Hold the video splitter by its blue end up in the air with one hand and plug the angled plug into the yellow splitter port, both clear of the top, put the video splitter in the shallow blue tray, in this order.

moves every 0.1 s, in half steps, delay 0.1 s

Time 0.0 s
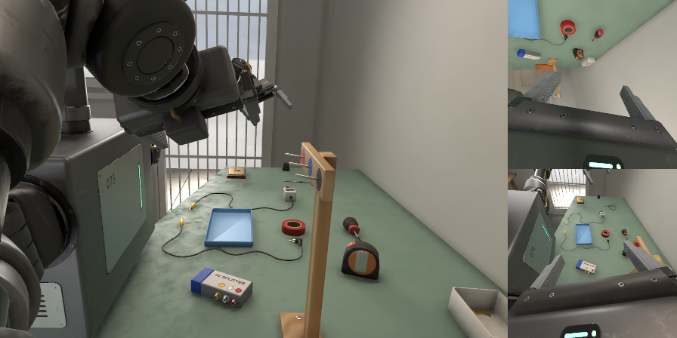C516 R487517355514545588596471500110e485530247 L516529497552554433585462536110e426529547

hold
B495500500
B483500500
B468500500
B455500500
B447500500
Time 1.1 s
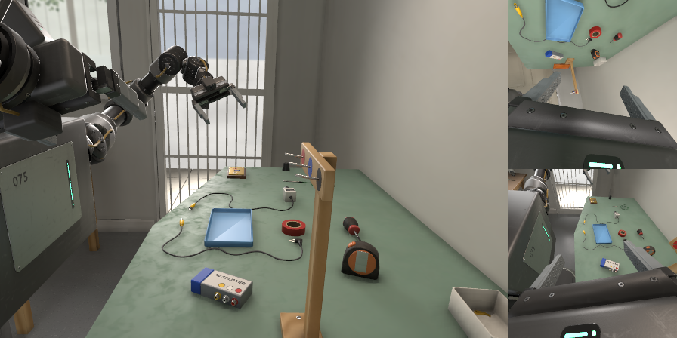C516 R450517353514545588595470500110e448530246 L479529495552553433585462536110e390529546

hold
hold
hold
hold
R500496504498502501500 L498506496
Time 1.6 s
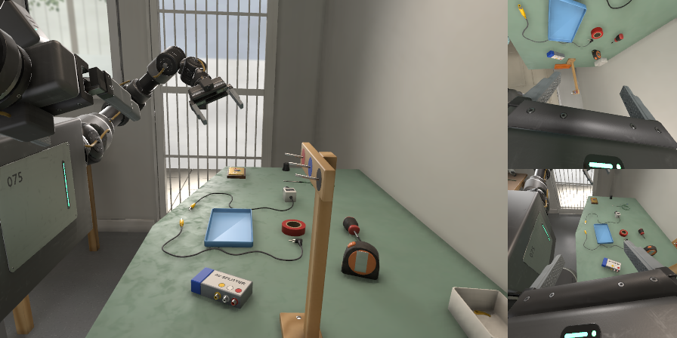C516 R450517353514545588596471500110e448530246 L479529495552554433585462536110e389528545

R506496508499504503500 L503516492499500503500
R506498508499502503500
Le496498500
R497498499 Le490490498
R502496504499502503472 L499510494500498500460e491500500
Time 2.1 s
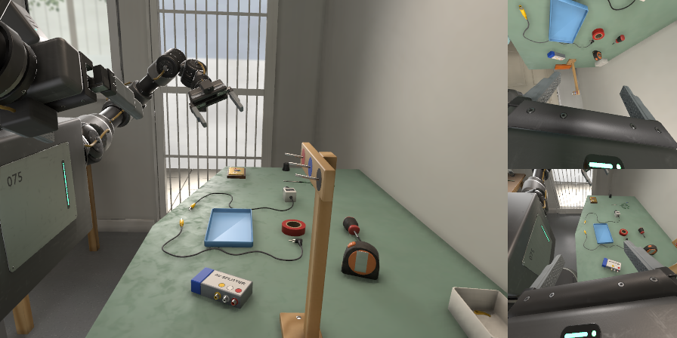C516 R451517355514546588596472499110e449529247 L479531494551554433586464536110e389529546

R507490516496506506500 L502530486499498503460
R514486531494512511500 L505554476496496506460
R517484543491516515500 L506572469495494509500
R519488548488520518500 L505584461493492514460
R521492552487524521500 L501592453491490519462
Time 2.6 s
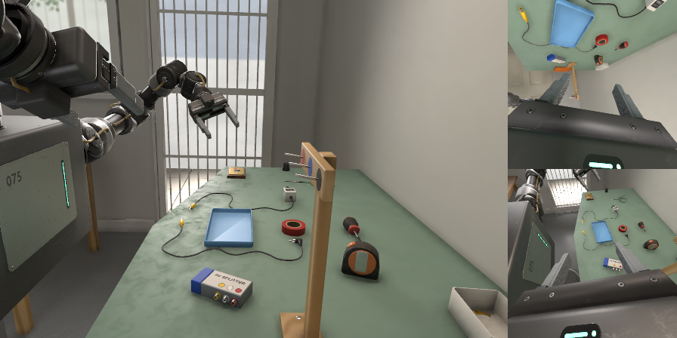C516 R454514362518553583598482490082e457516258 L480545488551555434586470541066e394543547

R521500552488528523500e512420561 L498594451489486525500e540586497
R519508553488528523500e493420549 L493590450487484530500e524562496
R516518550488530523500e490424551 L490582452485478535500e507530497
R511528545487532521500e491430554 L489568455483474540500e502506499
R512540543487534521500e495438557 L489556461481472546500e503486501
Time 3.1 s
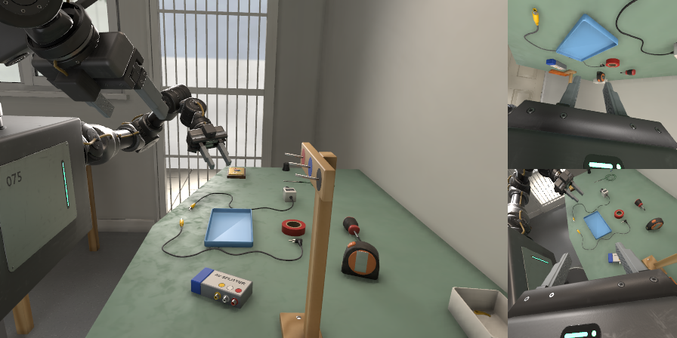C516 R459517376525566570594500467082e458497272 L479567475546560435582500557042e400557546

R511546539489534520500e501448561 L491540465480470548500e515484500
R507554536489534520500e498450560 L495528469481466550500e537502495
R507560532490534517500e497456563 L499518472482466549500e553512492
R507562530490536517500e504464568 L502510475482466549500e559506489
R505566526489536516500e501464572 L507504475485464550500e559494489
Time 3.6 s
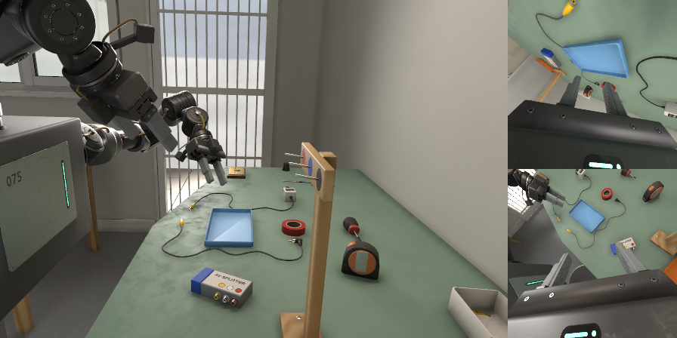C516 R461533386533578553577511437082e458485289 L478574467536568436549545575042e409556545

R505566522491536515500e496464570 L514502476487462550500e562490486
R506568519490538513500e500470574 L518500477487460550500e570496480
R505570517492538512500e508480582 L524500474487460550500e580504473
R505570515492538512500e499478581 L530502474489460549500e582502468
R507568512491538510500e492478580 L535502471491460548500e576486469
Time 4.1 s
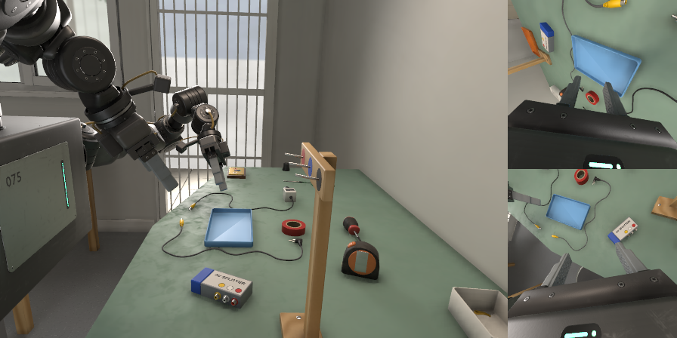C516 R463551390538586535550513414082e458478308 L484575461526575439498564577042e428556540

R509566509491540509500e495486583 L539502470492458547500e566472471
R508564508492540508500e505498585 L543504468494458546500e563464470
R509562505493540505500 L551506467494458546500e565464465
R510560502493540505500e498502580 L556508464494456546500e565466460
R511556500493540503500e485496575 L560512463496456545500e565468454
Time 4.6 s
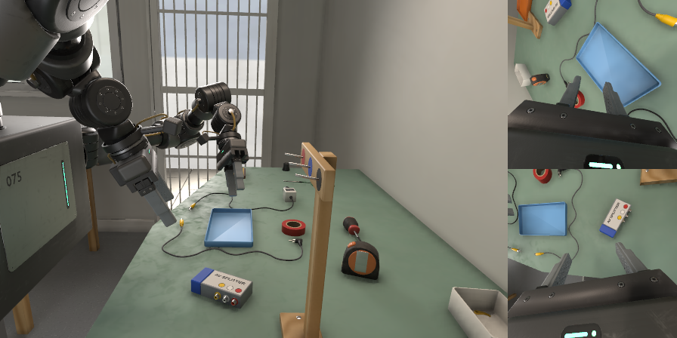C516 R465565392541590517520509402082e458477329 L495576453516580442450557565042e445548531

R513550499494540501500e484498573 L563514459498454545500e569470448
R513546499494540501500 L568516457500454544500e571470438
R515542495494540501500 L575520456502454543500e570468432
R516536493493540499500 L580524454503454540500e571474423
R518530492494538496500e481504556 L580524454503454540500e568474417
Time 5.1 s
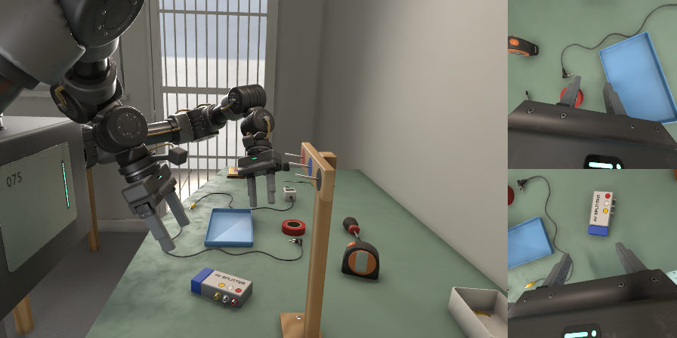C516 R469577391543590496484503401082e456480346 L513581442506584447412530536042e462540514

R516526493494536496500e477498552 L574522454504458538500e562474413
R514520492496530495500e485504540 L564520461503464531500e551474418
R513514494497524497500 L555518467502470525500e540476428
R511510495497518497500 L543514474502478519500e526476445
R507506497497512499500e509514511 L529508483503484512500
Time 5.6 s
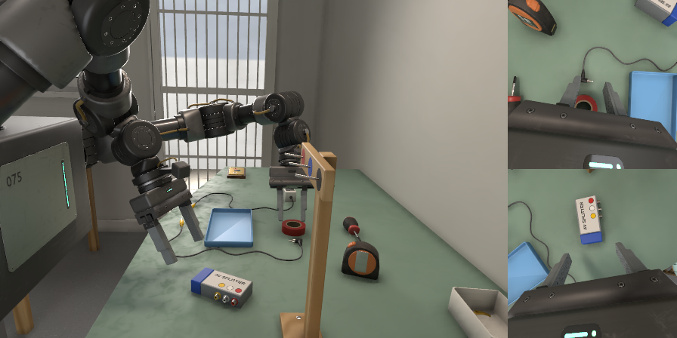C516 R473582389543589482460500408082e454481356 L528586433498586449400503508042e475533494

R502504499499508498500e512514503 L516504491502490505500
hold
hold
hold
hold
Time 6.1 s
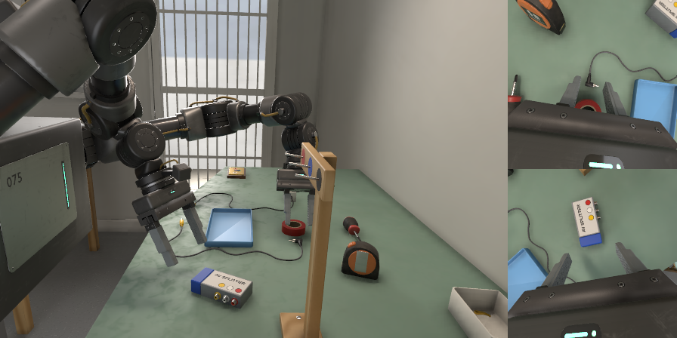C516 R473582389543588480457500410082e455483357 L530586432498587450400500504042e476532491

R503504497500500500490 L501504497500500500480
R507512497 L502510495e500498500
R514524496 L503518492500498500500e499498503
R516532497500498500500 L502522490e498504505
R517534495 L502526490498498501500e500512504
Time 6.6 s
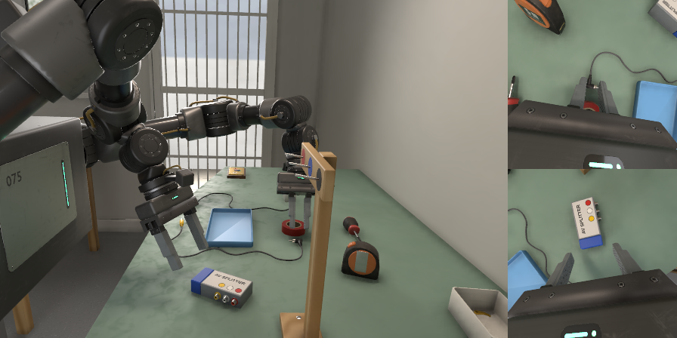C516 R475587389543588480457500410072e458486358 L531590431499587450400500503022e476532492

R517532495 L501524488500498500500e501510502
R515528494 L500522489500498500500e501508502
R513526494 L500518489e500502500
R511522495 L501514493
R509522496 L501512493
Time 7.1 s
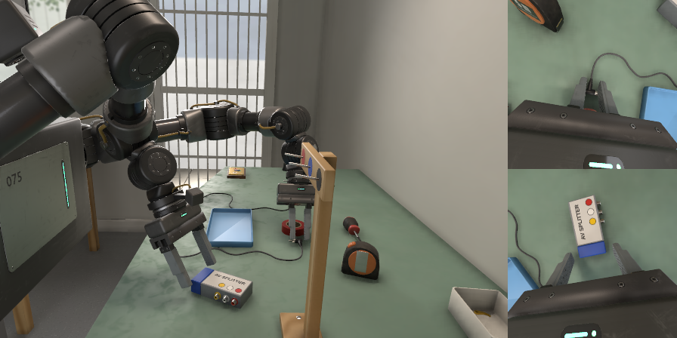C516 R479594387543588480458500409072e462491358 L531595428499587450400500502022e476534491

R507516495 L499510494
R505510496 L498508496
R502504499 L499502498
R500502500 L499500498
hold
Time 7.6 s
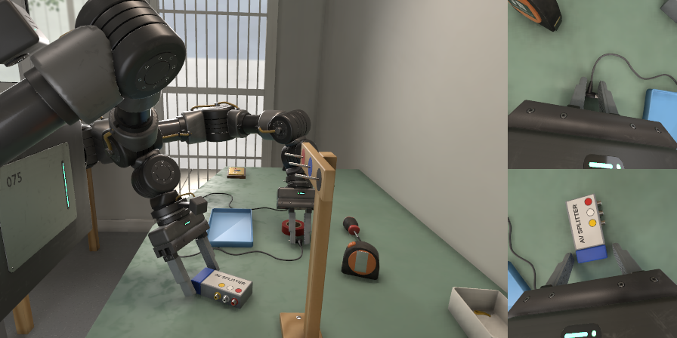C516 R480596387543588480458500409072e463493359 L531597427499586450400500502022e477535491

R500500500500500500460 L500500500500500500478
R500500500500500500460
R500500500500500500460
R500500500500500500460
R500500500500500500490
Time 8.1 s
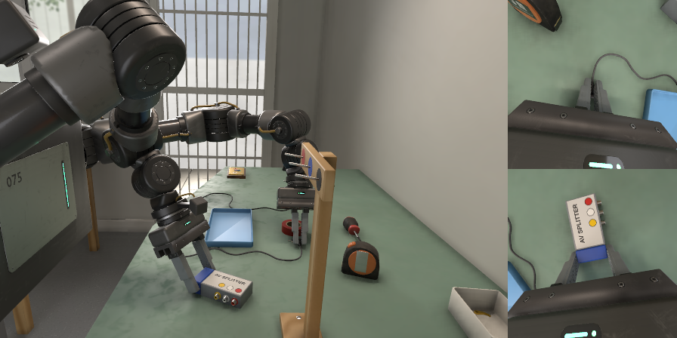C516 R480596387543588480458500409049e463493359 L531597427499586450400500502008e477535491

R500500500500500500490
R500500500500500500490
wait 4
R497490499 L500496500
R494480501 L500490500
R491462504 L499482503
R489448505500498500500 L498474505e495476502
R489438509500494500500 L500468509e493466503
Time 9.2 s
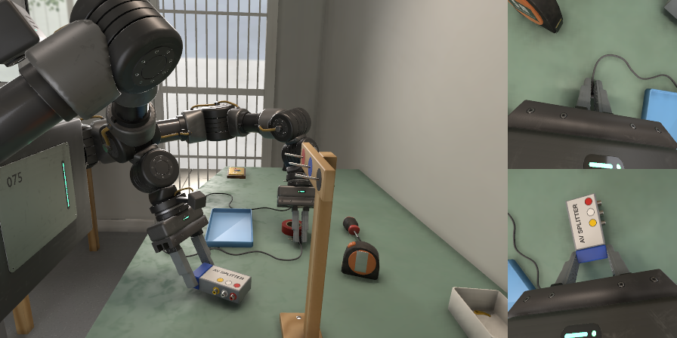C516 R479591387543588480458500409049e461488356 L531594428499586450400500502008e476533491

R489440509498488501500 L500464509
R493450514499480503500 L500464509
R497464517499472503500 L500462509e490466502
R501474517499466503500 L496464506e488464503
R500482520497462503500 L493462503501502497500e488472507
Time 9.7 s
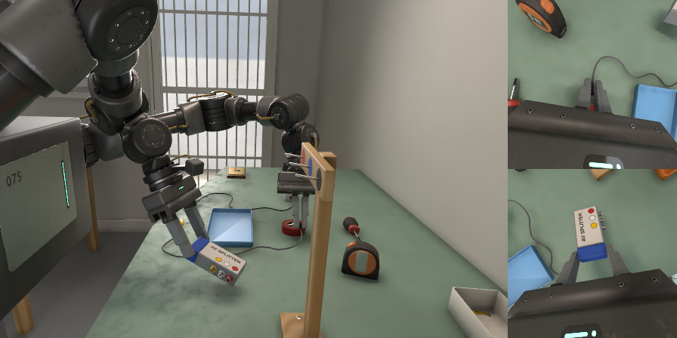C516 R477579391544589487474499404040e456481350 L531585430499586450400500502008e474524492

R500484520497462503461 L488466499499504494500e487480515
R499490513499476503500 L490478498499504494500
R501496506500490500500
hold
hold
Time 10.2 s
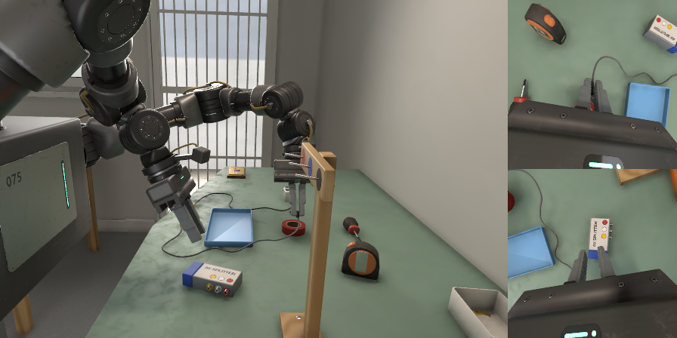C516 R477576394544589495495497400007e456480348 L529580430501586450400504504008e472521494

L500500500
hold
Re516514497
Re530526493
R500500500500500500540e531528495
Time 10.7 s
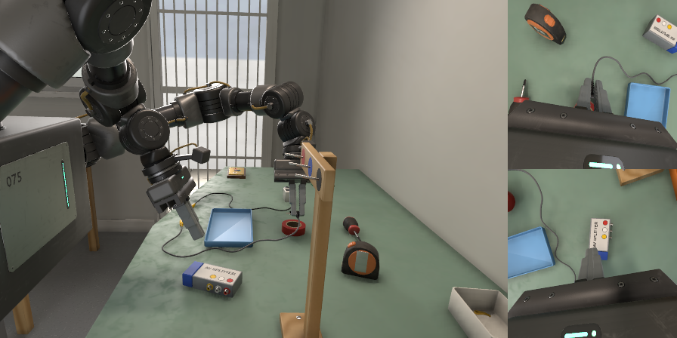C516 R477576394545589495495497400000e459482347 L529579430501586450400504504008e472521494

R496502500500504500540e511512504
R489504500500508500540e493498514
R480508500501516497540
R474514501503522497540
R470522500503528497540
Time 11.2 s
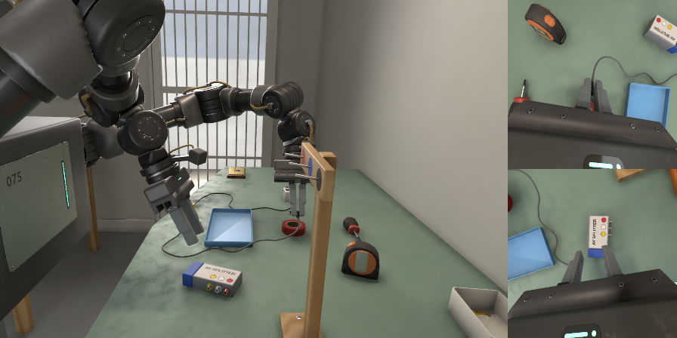C516 R475577394545589492487498401050e459484351 L529580430501586450400504504008e472521494

R470526500503528497500
R474522501501522497500
R480516500501516497500e502518525
R491510500
hold
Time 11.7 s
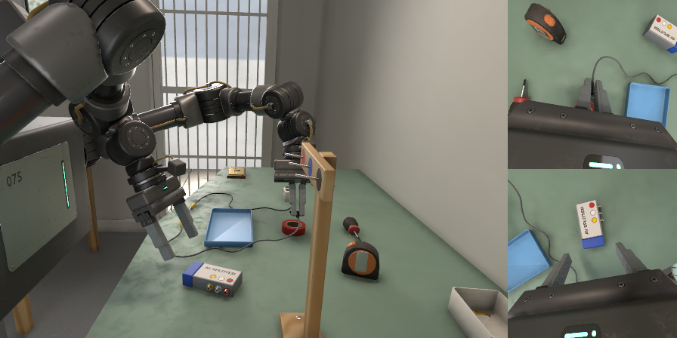C516 R468583394545588485468500405082e458487359 L529580430501586450400504504008e472521494

hold
hold
hold
R500500500500500500490
R504506498
R507516497
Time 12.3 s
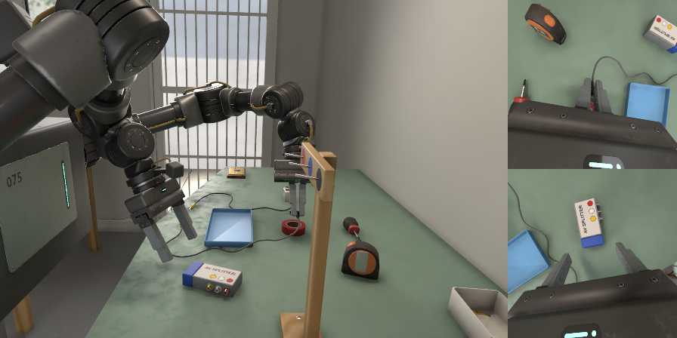C516 R469583394545588485468500405072e458488359 L529580430501586450400504504008e472521494

R513528494
R517536495e511516506
R519540494e511516506
R519536494
R515532494
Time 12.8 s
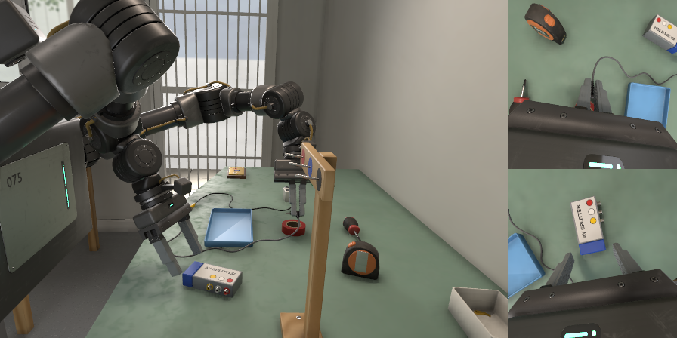C516 R473592393545588485468500405072e462493361 L529580430501586450400504504008e472521494

R513528494e507510506
R510520498e501504506
R505512498500500500500e501502502
R502506499
hold
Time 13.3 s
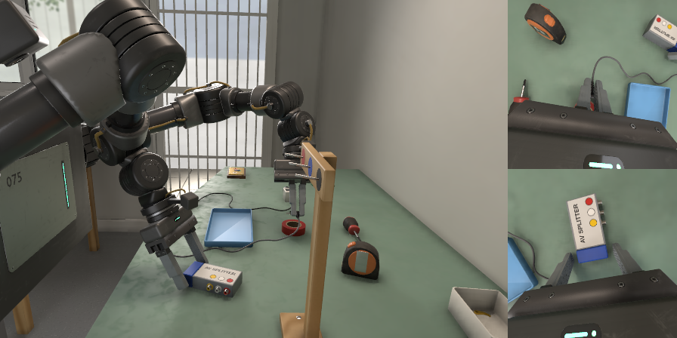C516 R475597392545588485468500405072e463495362 L529580430501586450400504504008e472521494

hold
R500498500500500500460
R500498500500500500460
R500500500500500500460
R499500498500500500460
R499500498500500500460
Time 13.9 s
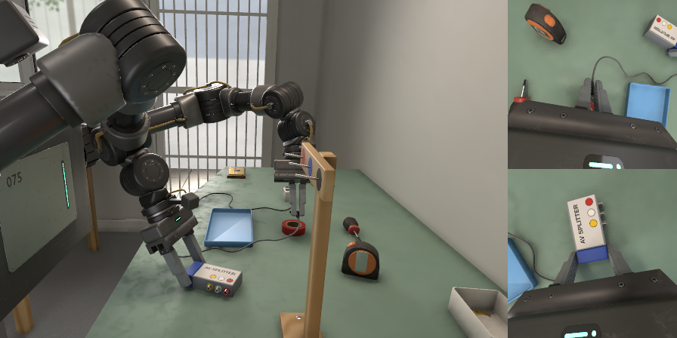C516 R475597392545588485468500405050e463495362 L529580430501586450400504504008e472521494

R500500500500500500490
R500500500500500500490
R500500500500500500490
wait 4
R498492501 L497496499
R496480500 L494494496501502497500
R492460501 L489488494499504494500
R488446503500498500500 L483482492499504492500
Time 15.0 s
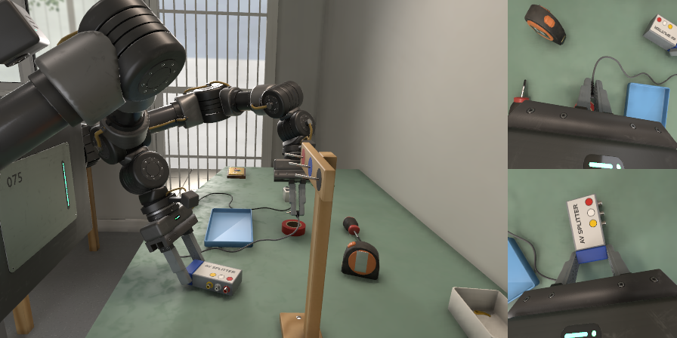C516 R475594392545588485468500405050e462492360 L528579429502587450400505505008e471521495

R488440507500494500500e463448481 L481476491499504492500
R490440511498488501500e453440482 L478476490500506491500
R495450513498478501500e462452479 L475476489500506491500
R498462514497470503500e482470473 L474476490500506491500
R503474516497466503500e496484471 L474478490500506491500
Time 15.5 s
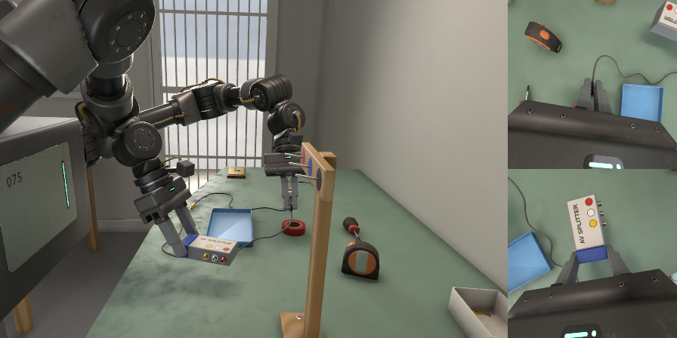C516 R472580395545588490479499402050e454480355 L523573427507586449401513509008e468519500

R505480517499462503500e501490473 L474478490499506492500
R506482519498460501500 L473478492499506492500
R502482519497460499500 L470480491500506491500
R500484520497460497500 L468482492501506493500
R500484520498460496500e514504476 L469482494499506494500
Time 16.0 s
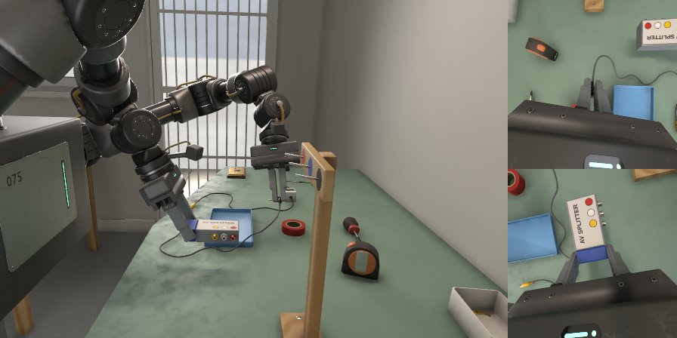C516 R473575399545589503513496401050e454478348 L516568425511585449403521514008e464517504

R501484522498462496500 L469484494499504494500
R501486522497462497500 L469484494499504494500
R499488522498460495500 L467486495499504494500
R496488521498460495500 L465486496500504496500
R494488522499462492500 L465488496500504496500
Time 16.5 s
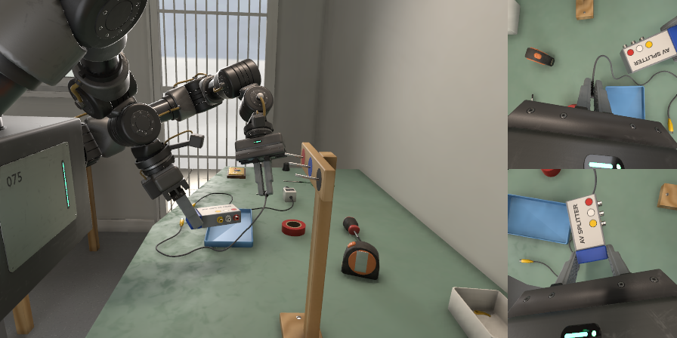C516 R473572405545588517547493412050e457479343 L508564424514585448405526517008e461516509

R494490522499462492500 L465488496500504496500
R493492523499462492500 L466490498500504496500
R493492523498462490500 L464492498501502497500
R491494524497462488500 L464492498501502497500
R489494525499462487500 L464492498501502497500
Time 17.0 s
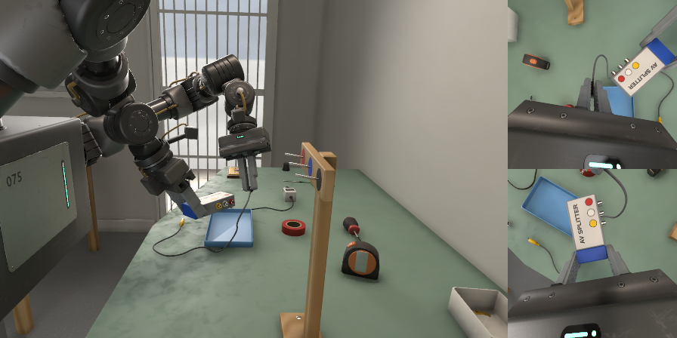C516 R472570411544585530573486433050e459480340 L499562423516584449407529520008e458515512

R487496525499462487500e504504494 L465494500501502497500e484490514
R485496526499462487500e505504496 L463496501
R484498527500462485500e506506499 L463496501499502498500
R484500527500464485500 L463498501
R485502524500468485500 L468498501
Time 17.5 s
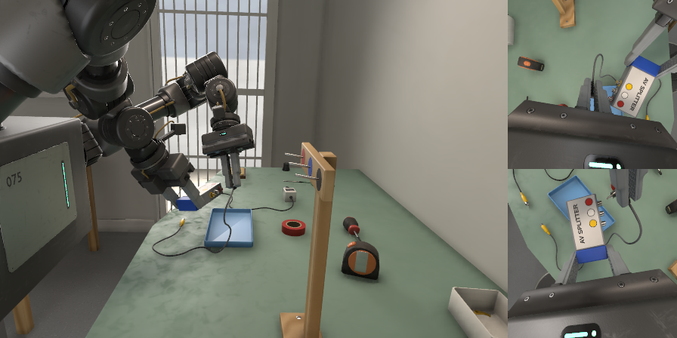C516 R468569417541580543589476461050e461482340 L490560423517584448408532521008e454514515

R486502522499472487500 L472498501
R488502516500480491500 L478500501
R491500510502488495500 L487500499502502499500
R495500504501494497500
L497500499500500500500
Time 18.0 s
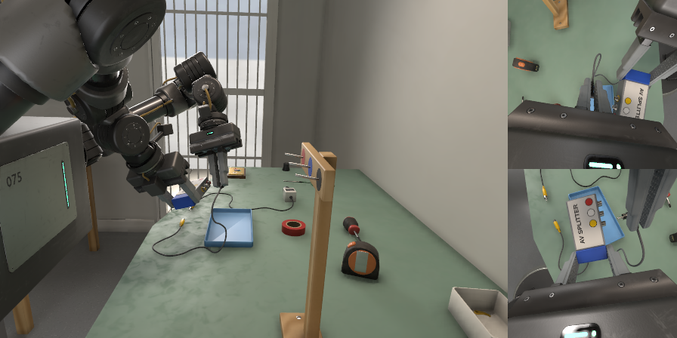C516 R465570422539577550592468478050e462483341 L484560423517584449408532522008e452513516

hold
hold
hold
L497500499
L494502501
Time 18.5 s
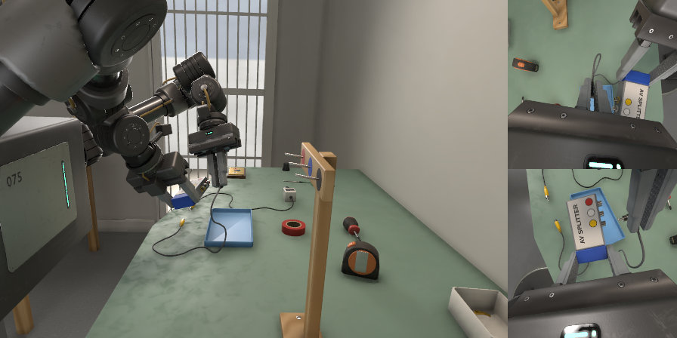C516 R465570422539577550592468478050e462483341 L484560423517584449408532522008e452514517

L487504501499502498500
L482504504
L482504504
L484504503
L487504501
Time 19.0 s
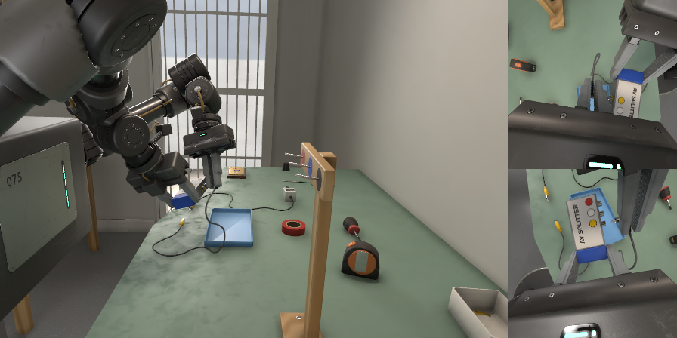C516 R465570422539577550592468478050e462483341 L480561424517584448408533522008e450515519

L489504500
L490504502
L490504502
hold
L496502500
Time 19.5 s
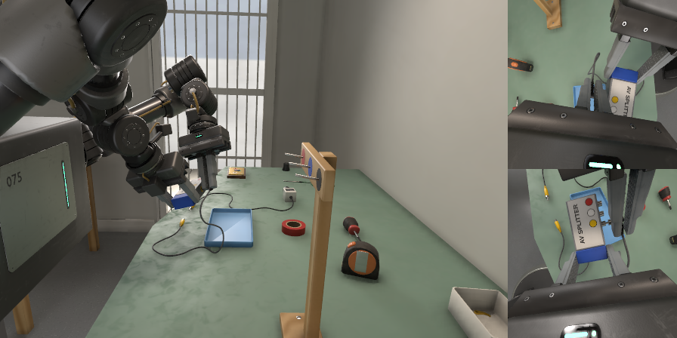C516 R465570422539577550592468478050e462483341 L478562424517584448408533523008e450515520

L498500501
hold
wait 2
L497500499
L496500500
L494502501500498500500
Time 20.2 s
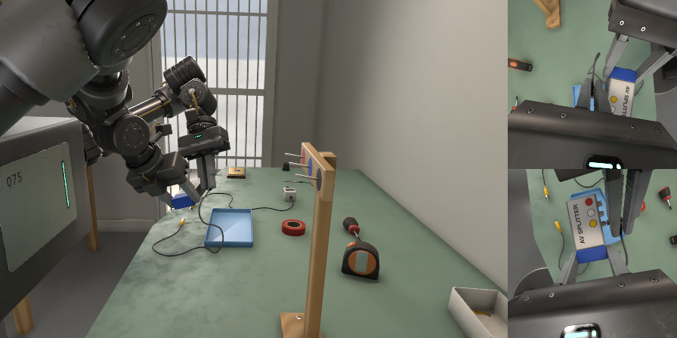C516 R465570422539577551592468478050e462483341 L477563425517584448408533523008e449515520

L494502501
L492502501499496503500
L492502501499496503500
L490504502499494503500
L488504503499494503500
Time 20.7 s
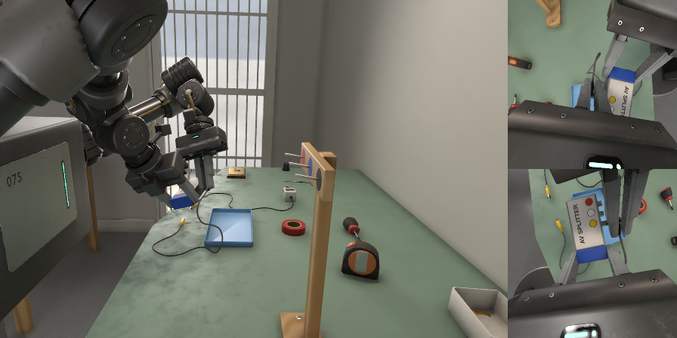C516 R464570422538577551593468479050e463484341 L476563425519583448408533519008e449515521

L486506504499494503500
L484506503500494504500
L482506504498492505500
R512496497 L482506504498494505500
L482508504499496507500
